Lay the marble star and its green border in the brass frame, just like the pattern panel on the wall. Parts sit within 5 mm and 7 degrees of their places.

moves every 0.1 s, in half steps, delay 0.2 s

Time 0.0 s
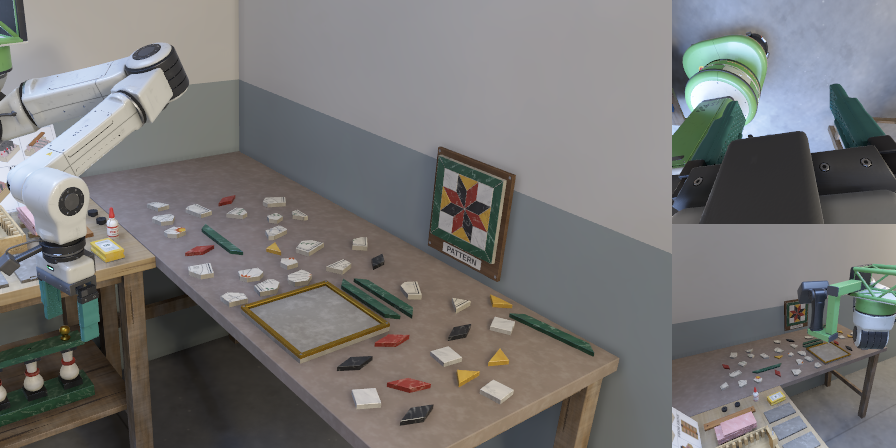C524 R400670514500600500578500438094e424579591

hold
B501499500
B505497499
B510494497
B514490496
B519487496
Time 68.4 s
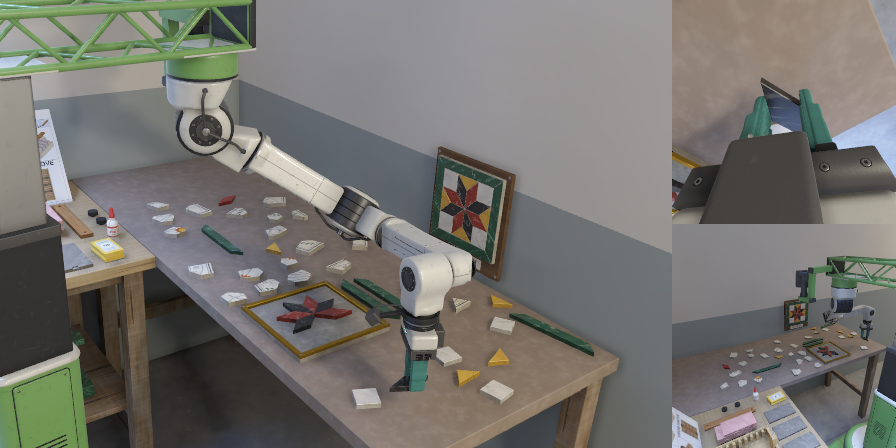C524 R549712549500600500506500400033e519657627

R451498586502538502500e469506586
R451500586502538502500e465502586
R451500586502538500500e461498586
R453500586500538500500e457492586
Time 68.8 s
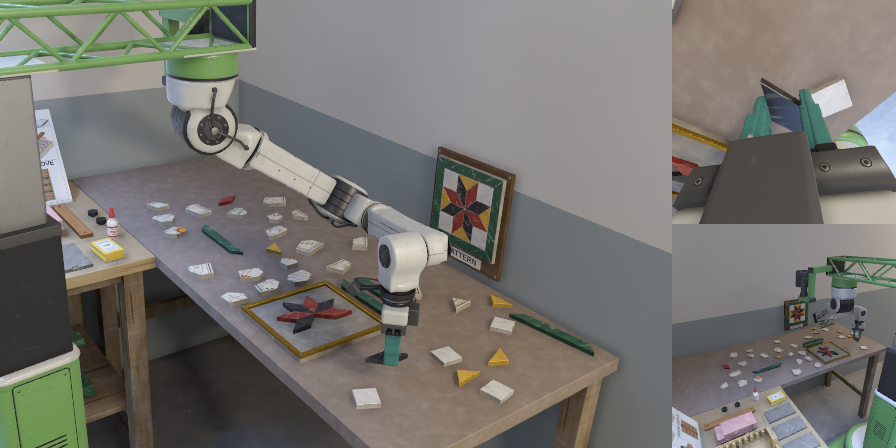C524 R539711567500600500479500402033e512658646

R453500586500536502500e456488584
R451500586502536502500e452484582
R452500584502538502500e450478579
R454502584500538502500e446474579
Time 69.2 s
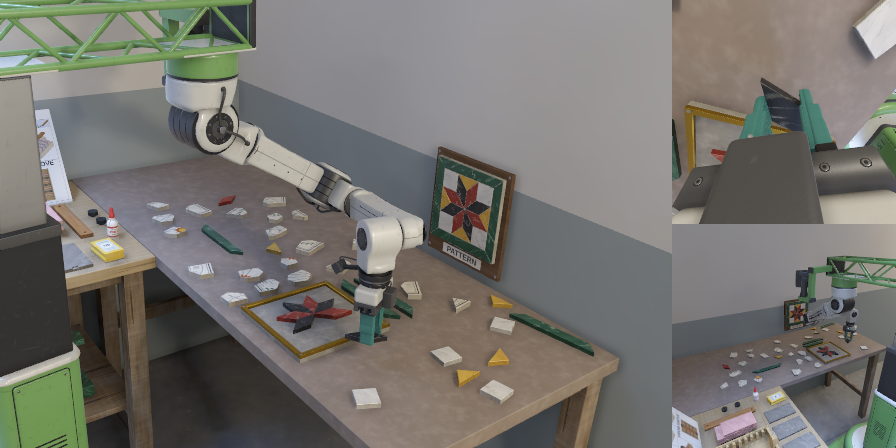C524 R530711583500600500457500410033e505656659

R453508586500538500500e438472579
R454512584500536500500e434470573
R458518572500532502500e441472559
R467522558502526502500e452478545
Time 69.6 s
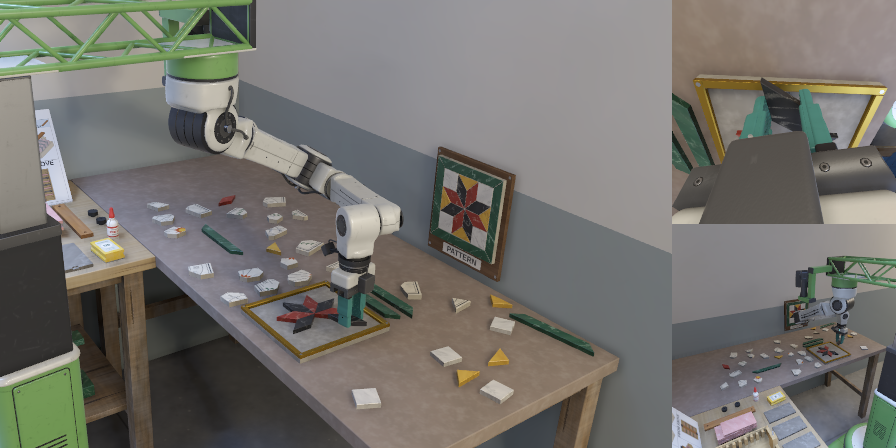C524 R520713601501600500433500425033e493651677

R478522541502520500500e466484528
R487520525500514500500
R493512512500508500500
R498504504
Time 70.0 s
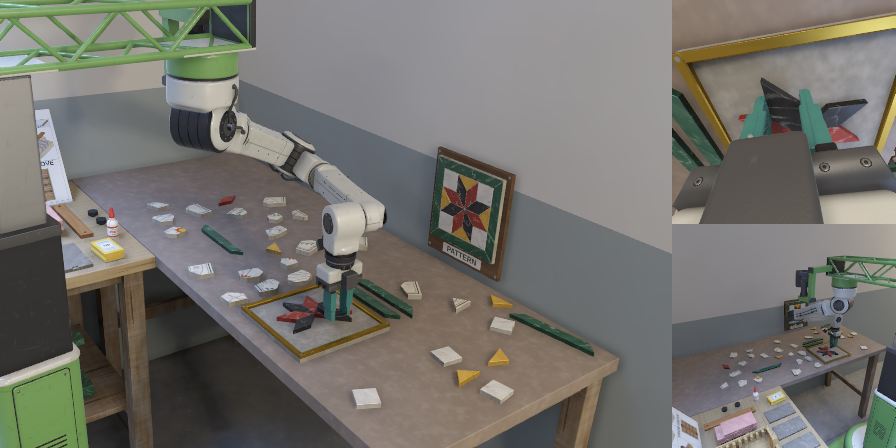C524 R513718612500600500420500439033e481646687

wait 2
R500500500
R498504500
R498508500
R500508500
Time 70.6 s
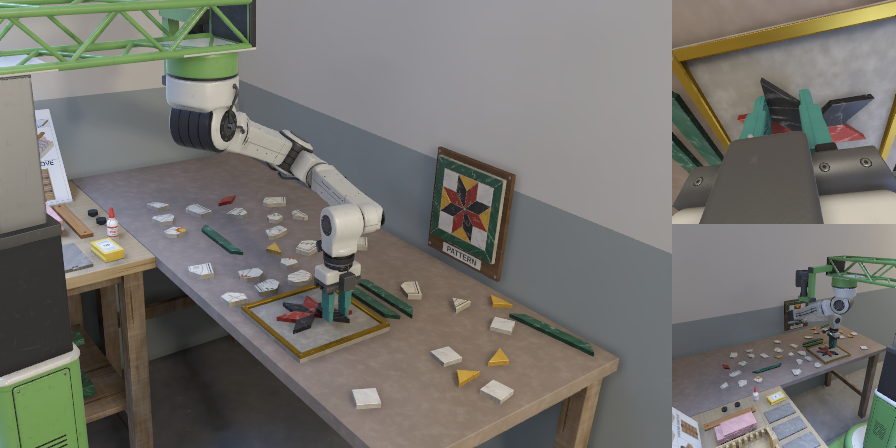C524 R513718613500600500420500440033e481646688

R500508500
R498508502
R498506502
R498506502
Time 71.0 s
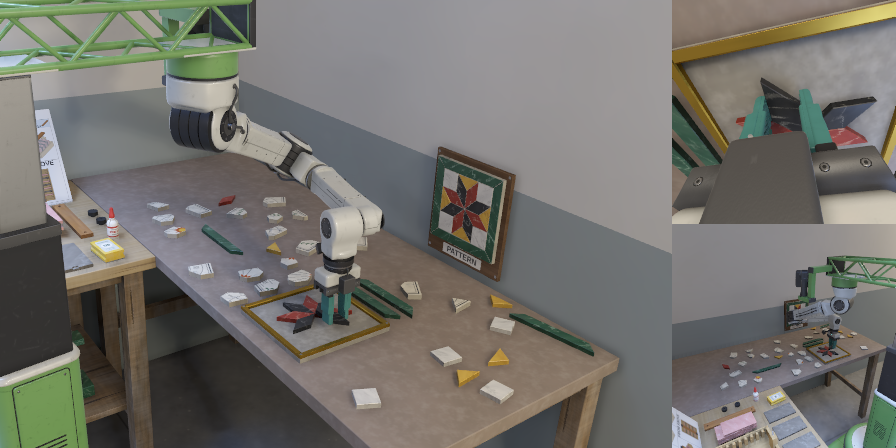C524 R513720613500600500420500440033e480647687

R498506502
R498508502
hold
hold
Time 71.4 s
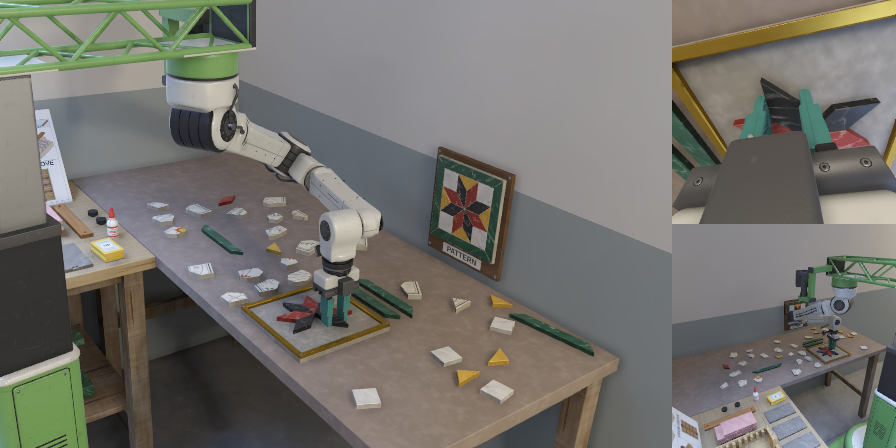C524 R513722614500600500420500440033e480647688

hold
R500500498500500500510
R500500498500500500506
hold
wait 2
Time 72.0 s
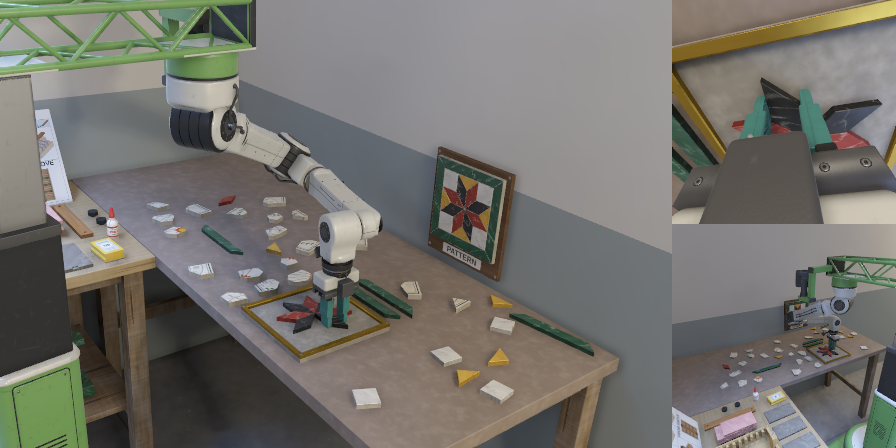C524 R512723614500600500420500440033e479648688

hold
R500488500
R504468498
R521456491500502500523
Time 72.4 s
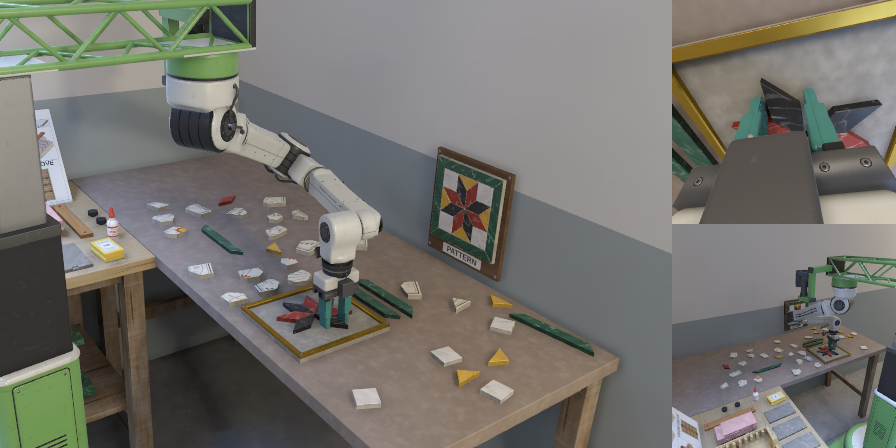C524 R512722613500600500420500440039e479648687

R547454480
R574462470500504500500
R592476463500506500500e576486456
R600490457500506500500e579488448
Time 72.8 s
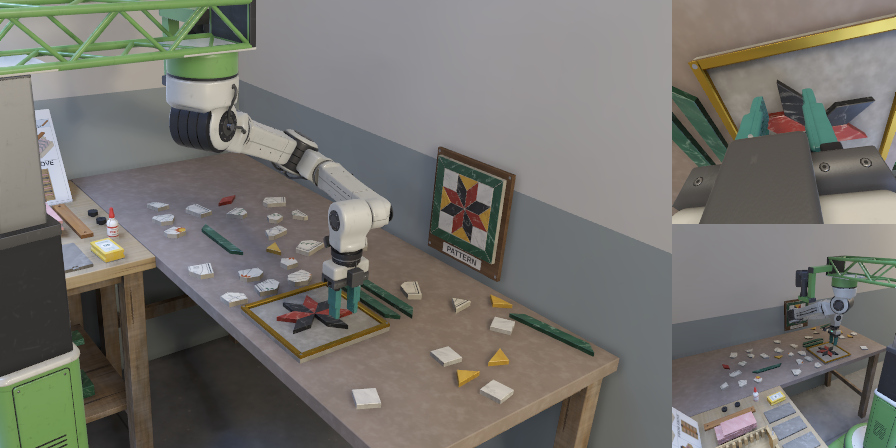C524 R519714611500600500419500441039e484645686

R603496455500506500500e573492442
R602498457500506500500e565494439
R604500457500506498500e561494437
R604504457500506498500e560494433
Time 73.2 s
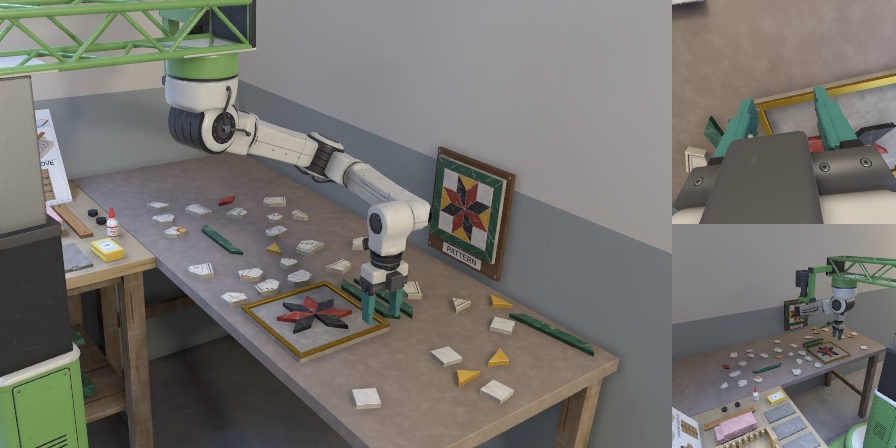C524 R540711602499600500416500445062e500643675

R602508457e556494429
R594514461498504498500e548496428
R582520468498506498500
R563526477500504498500
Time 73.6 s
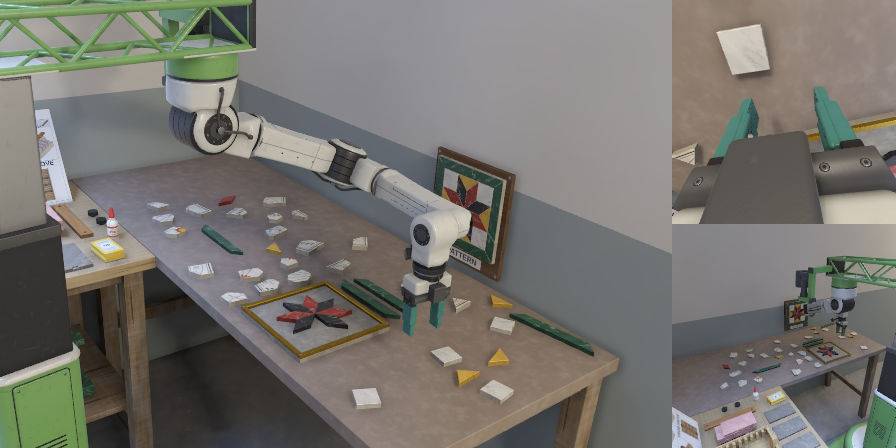C524 R564713592499600500414499449062e516641657

R541528484
R522522491500502498500
hold
hold
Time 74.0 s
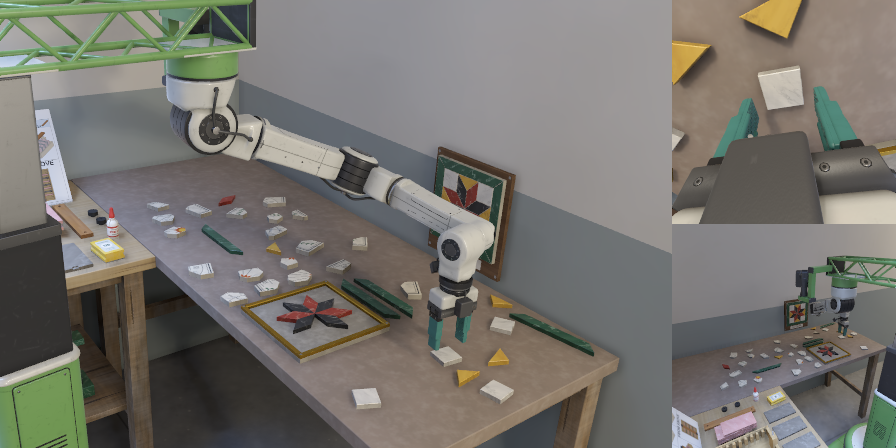C524 R574718588499600500413499450062e520642648

hold
R498514504
R496528506
R496528504
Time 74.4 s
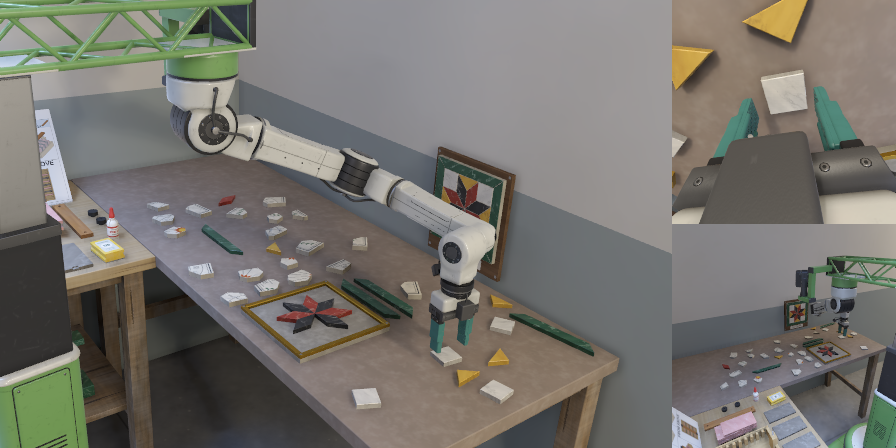C524 R575719588500600500413500451062e520643647

R498518502
R500510500
R502506502500500500460
R502504500500500500460
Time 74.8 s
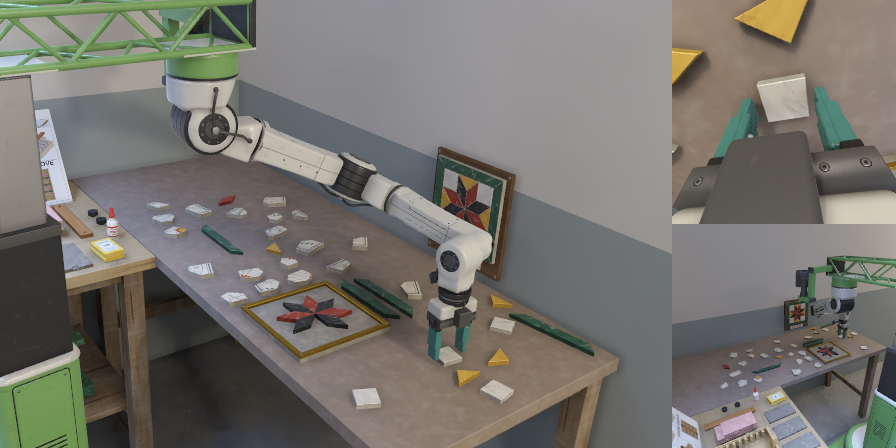C524 R574724589500600500413500451062e519645647

R498502498500500498460
hold
R498498500500500500460
R500498500500500500460
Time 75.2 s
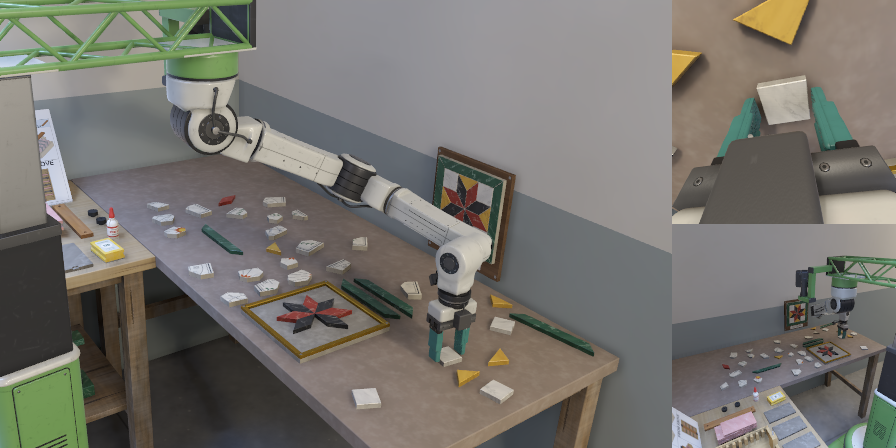C524 R574725589500600500413500451053e519646647

R500498500500500500490
R500500500500500500490
R500500500500500500490
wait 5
R498478500
R492456502e505476516
R473442511e496472538
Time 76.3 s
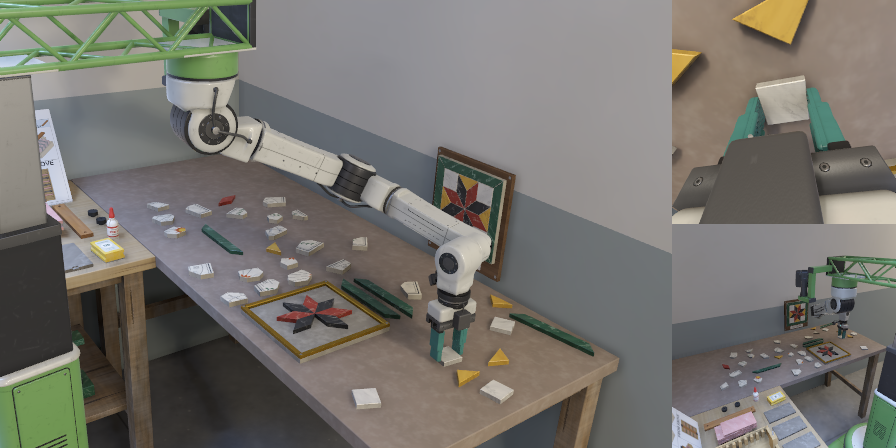C524 R574725589501600500413500451048e519646647

R447446521500498502500e483478555
R422460532500496502500
R404476537500496502500
R396490539500496502500
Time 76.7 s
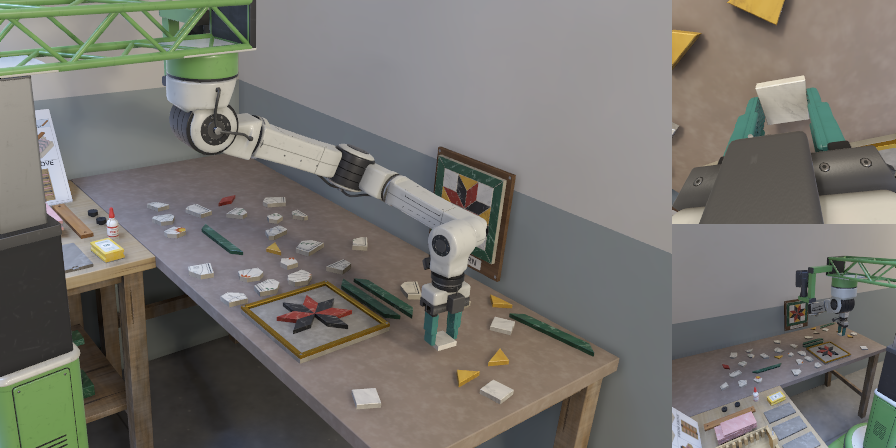C524 R566713592501600500413500450048e515641658

R394498538500496502500e442506567
R396500539500496500500e440504565
R394500540500496500500e437506559
R394500540500496502500e433506557
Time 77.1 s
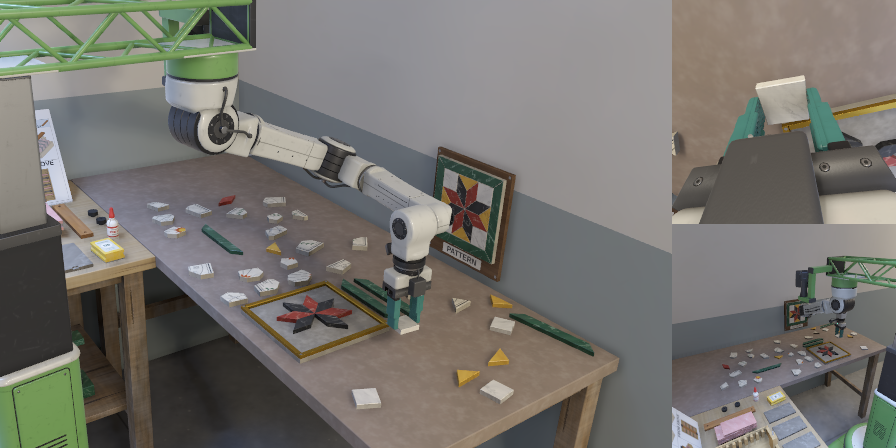C524 R547712599501600500415500448048e506642670

R394500540500496502500e429504554
R394502540500496502500e425502552
R394500540500496502500e421498550
R396500541500496502500e419494546
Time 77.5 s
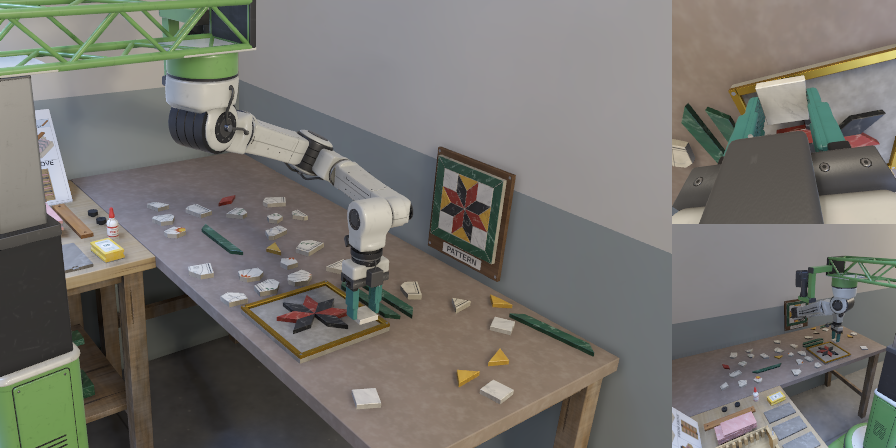C524 R525711607501600500416501445048e492643683

R396500541500496502500e414492543
R396504539500496502500e412488541
R398508539500496500500e408482537
R410514533502496500500
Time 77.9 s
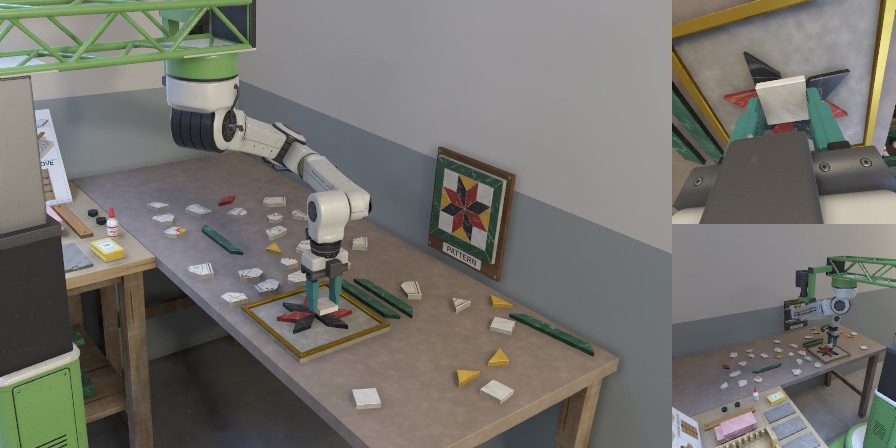C524 R503712616501600499418500443048e474642693

R424520528
R447522519500498502500
R467520512
R486514505
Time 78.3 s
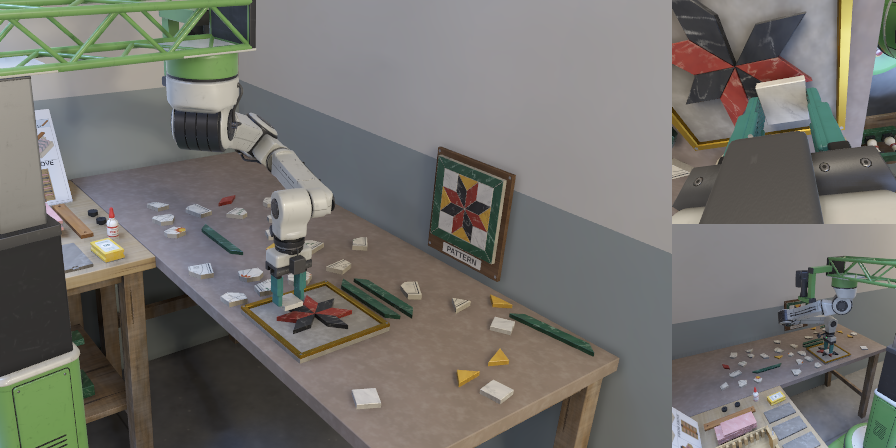C524 R482716624501600500419501441048e453639700

hold
hold
R500498500
hold
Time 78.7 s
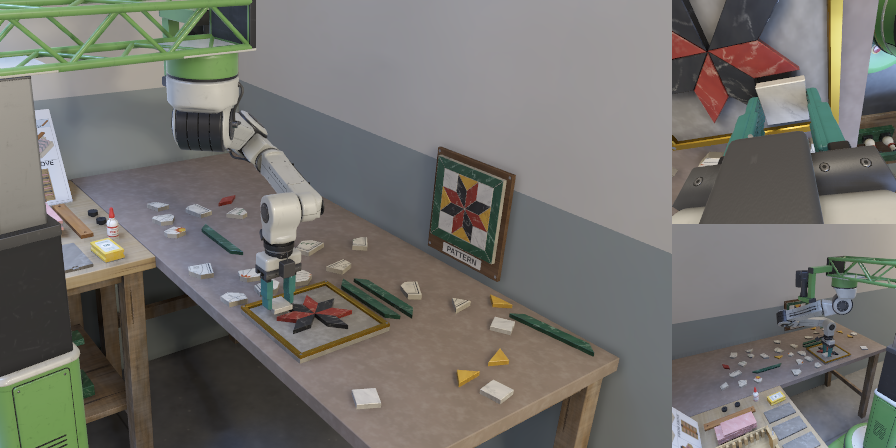C524 R479718625500600500420500440048e451639700

R500500500
R500504500
R500506500
R500506498
R502506498
R502508498
